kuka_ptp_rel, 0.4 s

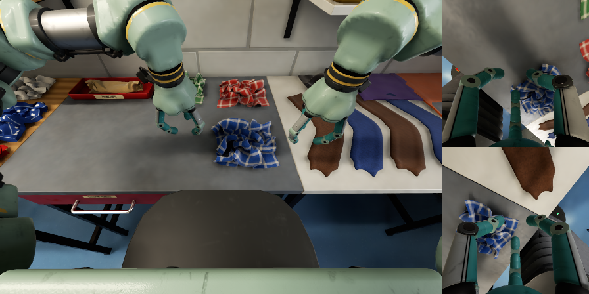R joints 114 50 -91 128 -110 115 44, 385 -221 899, 8 0 -100, -99 6 -8, 44, tips 0 -30 147, 26 15 147, -26 14 147. L joints 108 30 -85 121 -118 114 50, 422 87 898, 17 0 -99, 98 -6 17, 45, tips 0 30 147, 27 -15 147, -26 -15 147. Torso joints 178. Base. Head 0 52. Camera 103 -10 1207, 62 1 -79, 0 -100 -1

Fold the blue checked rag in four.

R: PTP_REL {A1 -0.21, A2 0.97, A3 -0.30, A4 -0.26, A5 -0.14, A6 -0.28, A7 -1.06}
R: GRIP(43.6)
L: PTP_REL {A1 0.06, A2 -1.07, A3 -0.27, A4 -0.87, A5 -0.10, A6 0.15, A7 0.03}
L: GRIP(44.2)
SET_base({forward -0.7, left 2.5, turn_left 0.03})
